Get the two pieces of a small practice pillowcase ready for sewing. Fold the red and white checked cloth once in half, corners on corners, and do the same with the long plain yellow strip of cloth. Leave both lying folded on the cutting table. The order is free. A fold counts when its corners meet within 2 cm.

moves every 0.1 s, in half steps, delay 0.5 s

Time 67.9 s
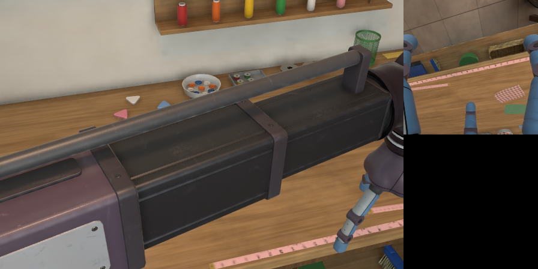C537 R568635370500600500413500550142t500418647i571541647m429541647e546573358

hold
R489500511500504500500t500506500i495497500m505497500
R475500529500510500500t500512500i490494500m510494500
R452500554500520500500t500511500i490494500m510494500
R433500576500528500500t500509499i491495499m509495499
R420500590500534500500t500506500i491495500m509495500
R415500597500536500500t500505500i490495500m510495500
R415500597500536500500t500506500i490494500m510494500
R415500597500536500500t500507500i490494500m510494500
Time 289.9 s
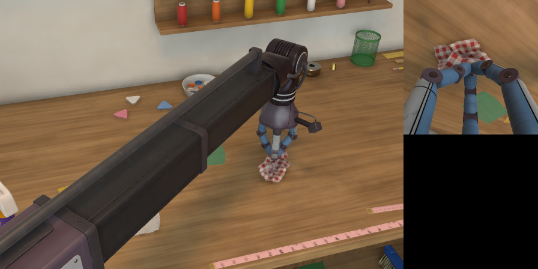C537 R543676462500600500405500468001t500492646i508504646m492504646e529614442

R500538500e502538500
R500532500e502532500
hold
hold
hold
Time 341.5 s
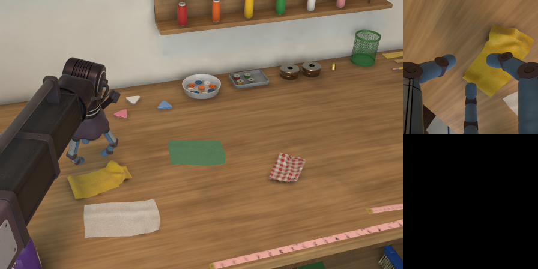C537 R434677466486595527543530415047t500469647i528516647m473516647e439618425

R517502476494520499500
R521504473494522499500
R521504473494522499500
R521504473494522499500
R519502474494522499500
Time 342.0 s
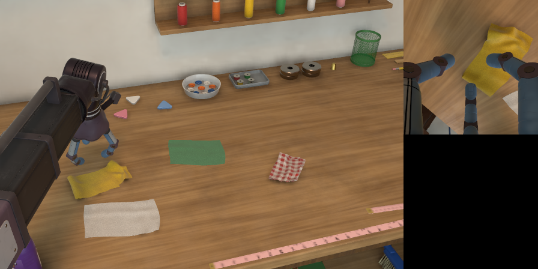C537 R435677465487595527541530414051t500466647i529517647m471517646e439618424

R516502478494518499500
R512500482496514500500
hold
R504500496
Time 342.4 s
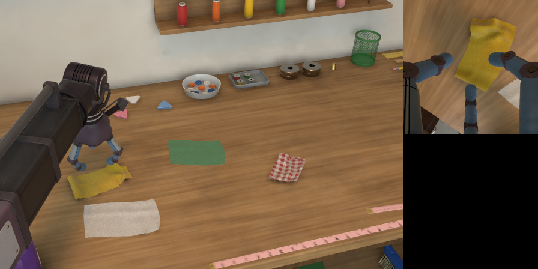C537 R439678460490596525529527408056t500464647i531518647m469518647e440618421

hold
hold
R502500504
R505500505
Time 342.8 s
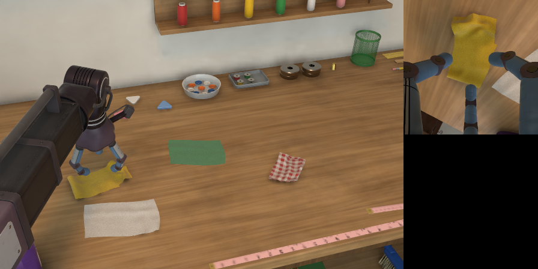C537 R442678456494597522518523404056t500464647i531518647m469518647e441618418

hold
hold
hold
R500502500
R500510500e498510500
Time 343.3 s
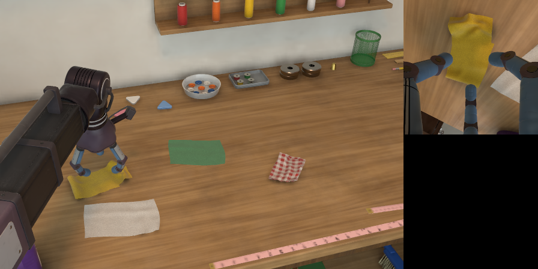C537 R442678456494597522516523404056t500464647i531518647m469518647e442618417

R500526500e498526500
R500544500e498540502
R500556500e498550502
R500556500e498552502
R500546500e498548500
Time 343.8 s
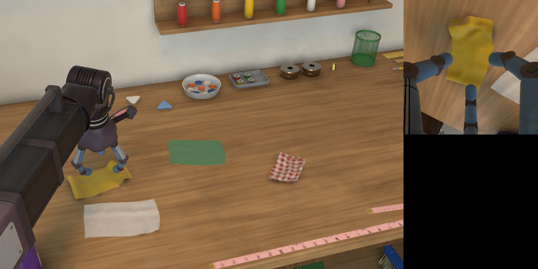C537 R443678456494597522516523404056t500464647i531518647m469518647e442618418

R500530500500500500500e500530500
hold
hold
Ri500504502
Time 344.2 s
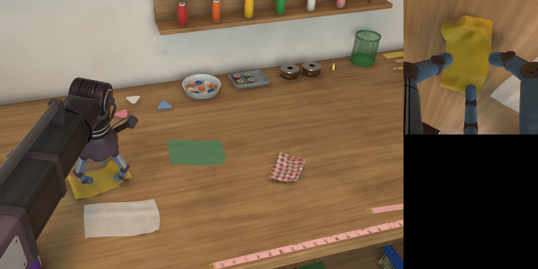C537 R443686456494597522516523404056t500464647i531518647m469518647e442625418

Ri501504502
Ri501505502m500503501
hold
R498496502510500503500i501506503m500503502
